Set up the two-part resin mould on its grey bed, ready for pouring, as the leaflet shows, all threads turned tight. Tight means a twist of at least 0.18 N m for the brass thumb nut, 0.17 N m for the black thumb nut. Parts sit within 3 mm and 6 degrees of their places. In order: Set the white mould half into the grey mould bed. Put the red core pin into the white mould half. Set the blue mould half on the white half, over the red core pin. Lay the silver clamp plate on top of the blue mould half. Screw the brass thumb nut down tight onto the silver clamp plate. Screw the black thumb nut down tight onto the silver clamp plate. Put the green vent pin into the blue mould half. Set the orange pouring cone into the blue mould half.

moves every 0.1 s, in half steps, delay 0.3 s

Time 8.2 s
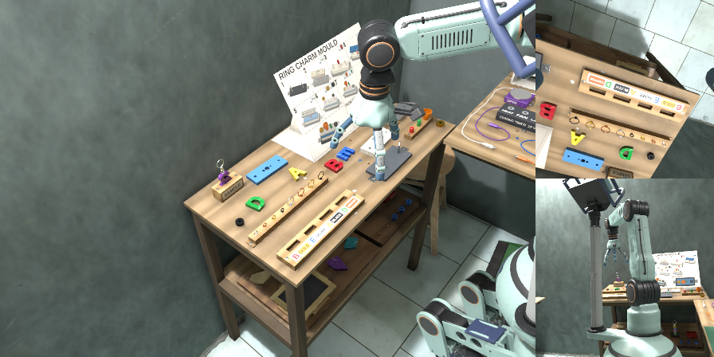C542 R541663441500600500420500441142t500418647i571541647m429541647e627596433

hold
B501502500
B503506501
B506512501
B509518501
B512523502
B514528503
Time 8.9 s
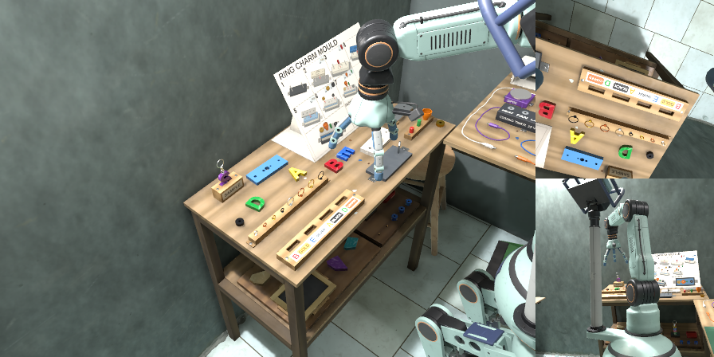C542 R539663441500600500420500440142t500418647i571541647m429541647e626596433

B515531503
B516533503
B517535503
B518535503
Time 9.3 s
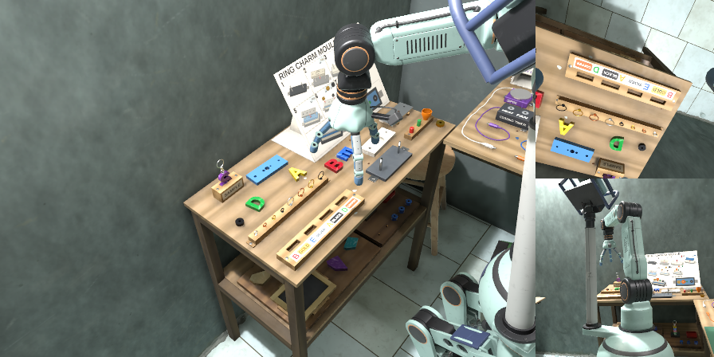C542 R527663438500600500420500440142t500418647i571541647m429541647e615596431

B518535503
B516532503
B514530503
B512525502
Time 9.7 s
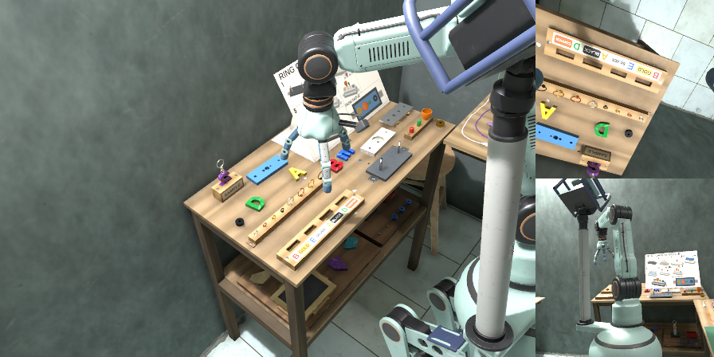C542 R510663434500600500421500439142t500418647i571541647m429541647e599596428

B511521502
B508515501
B505509501
hold
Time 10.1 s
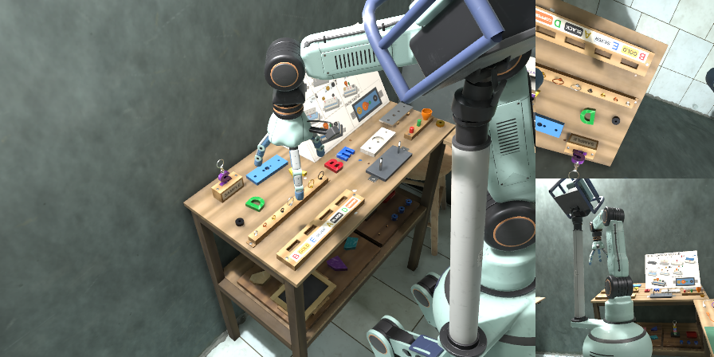C542 R496663431500600500421500439142t500418647i571541647m429541647e584596425

hold
hold
hold
hold
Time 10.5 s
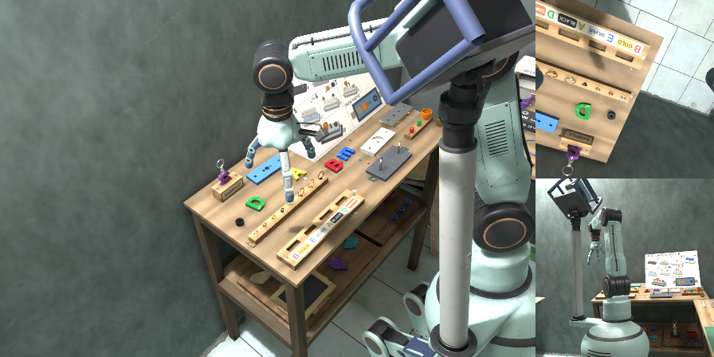C542 R492663430500600500421500438142t500418647i571541647m429541647e579596424

hold
hold
hold
hold
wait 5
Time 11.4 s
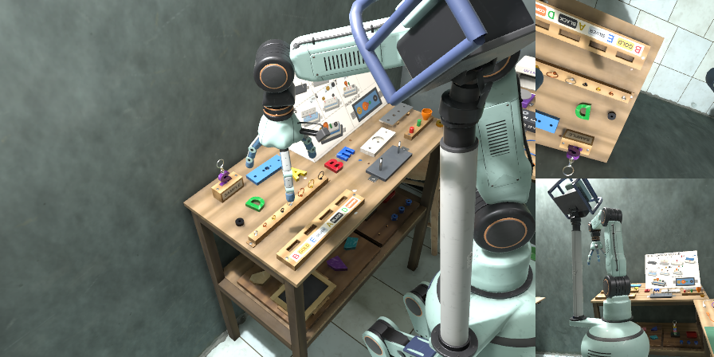C542 R492663430500600500421500438142t500418647i571541647m429541647e579596424

R516500523500504500500t500505500i495497500m505497500
R533500547500510500500t500512500i490494500m510494500
R551500572500518500500i490494500m510494500
R560502587500524500500t500510499i491495499m509495499
R565504594500528500500t500506500i491495500m509495500
R565504596502532500500t500506500i490495500m510495500
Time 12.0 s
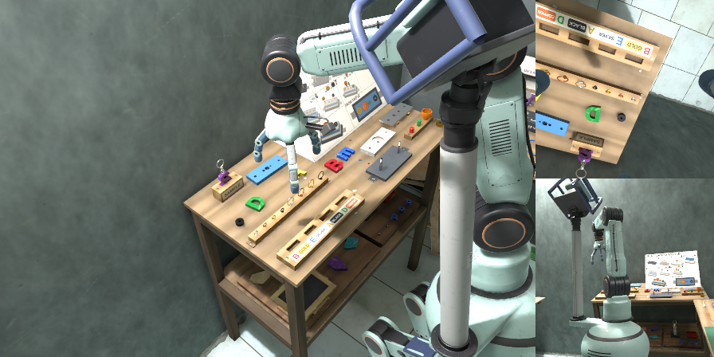C542 R497663437500600499418500443131t500426647i564537647m436537647e582595425

R567506596502534498500t500505500i490494500m510494500
R567508598502536498500t500506500i490494500m510494500
R565510598502536498500t500507500i496498500m504498500
R565514596502538498500t500508500i496498500m504498500
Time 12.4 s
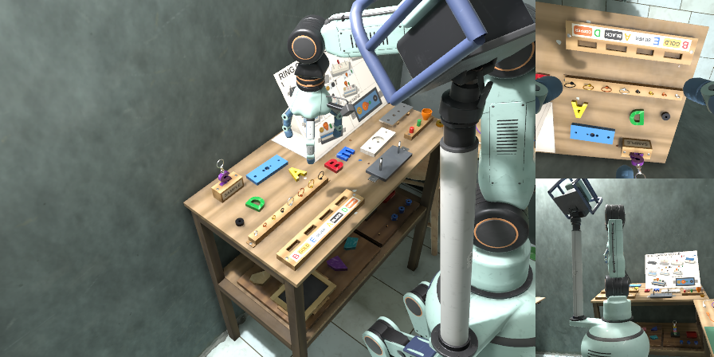C542 R511664457499600499407499462109t500435647i553531647m447531647e591593424

R565518594502540500500t500509500
R567520596502540500500t500504500i489494499m510494499
R565524596502540498500t500501500i499499500m501499500
R563530597502540498500t500502500
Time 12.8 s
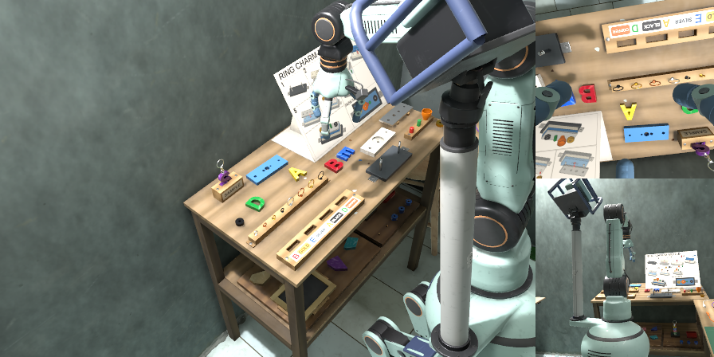C542 R525667478500600499401500489093t500444647i546527647m454527647e592593423

R561536593502538498500t500502500
R563540593502538498500
R560548589502538500500
R558558587502536500500
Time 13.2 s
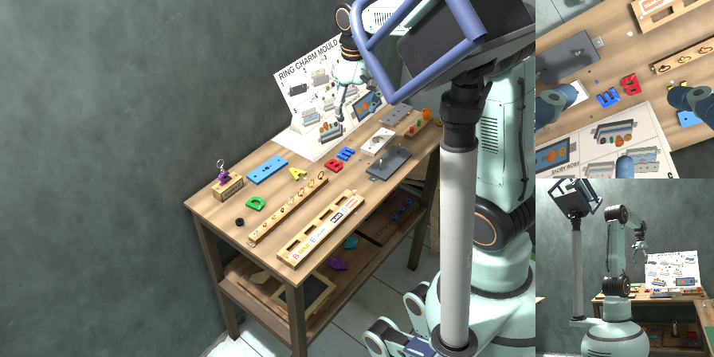C542 R540672499500600499402500519086t500447647i543525647m457525647e589594427

R551568578502534498500
R545580570502532498500
R535590555502528500500
R526592540502524500500
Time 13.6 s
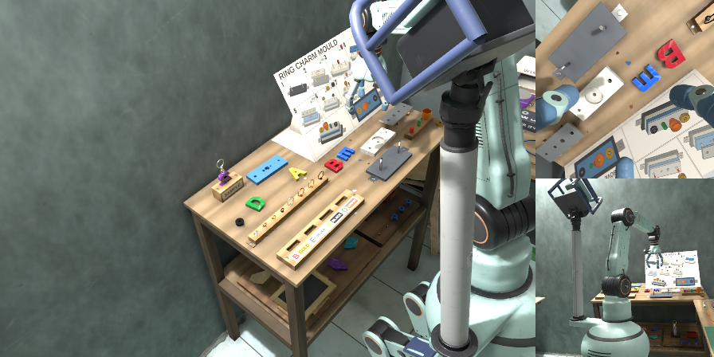C542 R553684518500600499411500545086t500448647i544525647m456525647e585598439

R516584525502518500500
R507572513502512500500
R502552504502506500500
R500536500
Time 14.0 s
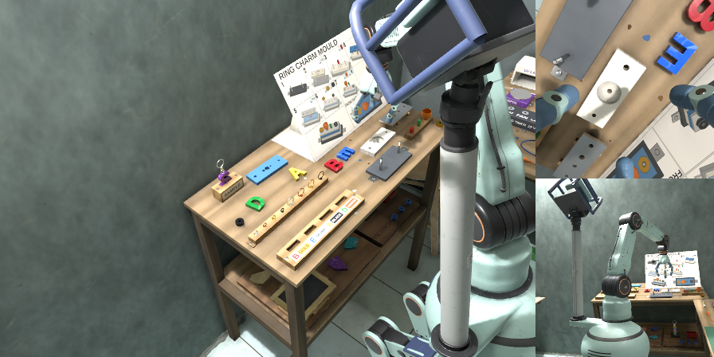C542 R560703529500600499422500562086t500448647i544525647m456525647e583604451

R500516500
R500506500
hold
hold
